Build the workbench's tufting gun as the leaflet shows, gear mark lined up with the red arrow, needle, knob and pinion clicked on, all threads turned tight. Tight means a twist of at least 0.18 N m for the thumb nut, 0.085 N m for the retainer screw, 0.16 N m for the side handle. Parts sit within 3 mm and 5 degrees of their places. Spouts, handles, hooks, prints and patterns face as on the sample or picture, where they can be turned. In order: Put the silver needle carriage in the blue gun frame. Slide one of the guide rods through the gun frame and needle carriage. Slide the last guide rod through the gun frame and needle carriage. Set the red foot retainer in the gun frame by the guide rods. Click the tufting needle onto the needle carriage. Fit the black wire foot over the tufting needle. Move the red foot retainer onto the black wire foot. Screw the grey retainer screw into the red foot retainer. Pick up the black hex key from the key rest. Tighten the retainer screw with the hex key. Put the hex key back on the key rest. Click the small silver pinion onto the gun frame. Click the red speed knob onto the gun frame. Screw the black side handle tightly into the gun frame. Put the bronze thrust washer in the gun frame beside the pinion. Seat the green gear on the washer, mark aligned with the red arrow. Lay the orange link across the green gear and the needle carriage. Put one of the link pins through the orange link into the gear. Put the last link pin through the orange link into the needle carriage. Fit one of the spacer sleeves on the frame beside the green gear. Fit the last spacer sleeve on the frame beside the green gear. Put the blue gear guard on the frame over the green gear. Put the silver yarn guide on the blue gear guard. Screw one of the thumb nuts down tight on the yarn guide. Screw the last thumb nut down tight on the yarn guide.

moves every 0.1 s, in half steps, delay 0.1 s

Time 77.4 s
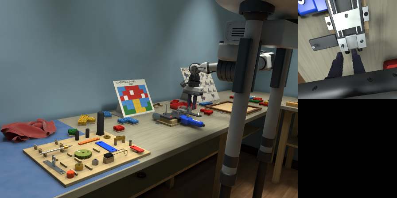C512 R569584605500600500426500568021e649509564

R478424477500500498540
R463444461500500500540
R445470443500500500540
R432490428498500500540e465492527
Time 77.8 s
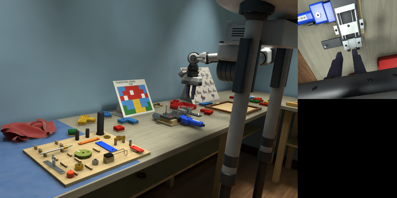C512 R564570599500600501427500568030e647500564

R424502418498500500533e455500535
R424506416
R426506414
R427508413
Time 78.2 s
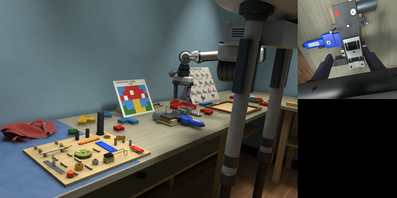C512 R548570583501600500427500568071e639499570

R429508411
R432506407
R434506406
R437506404
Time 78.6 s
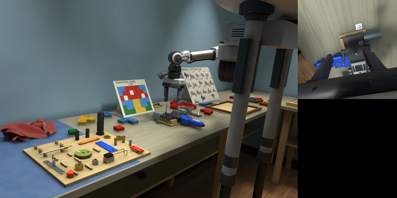C512 R534571564500600500427500568071e624497579

R441506403
R444506402e392504526
R446506400
R448508399
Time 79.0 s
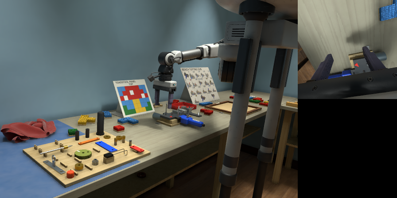C512 R522572544500600500427500568071e604497585

R453508398
R455506396
R457504395
R457504395
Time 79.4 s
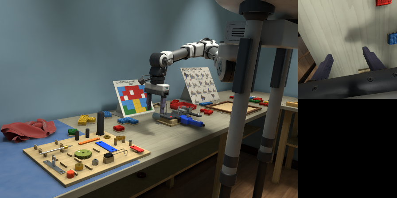C512 R512574523500600500427500568071e578497586

R462506393
R466506392
R470506391
R473506390e383510434
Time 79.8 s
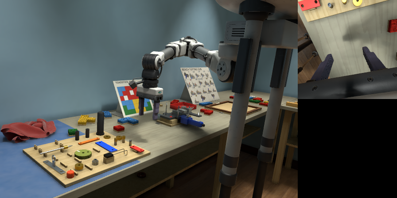C512 R504575501500600500427500568071e552497579

R473506388e389516429
R477506391
R479508399
R482514412
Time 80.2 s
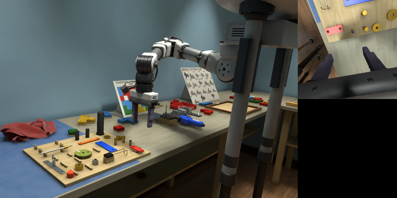C512 R499576479500600500427500568071e529499565

R487528438
R492540461
R498538483
R499526494
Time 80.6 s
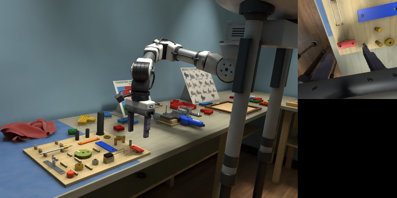C512 R497583467500600500427501568071e517502554

R500514500
hold
hold
hold
R500518500
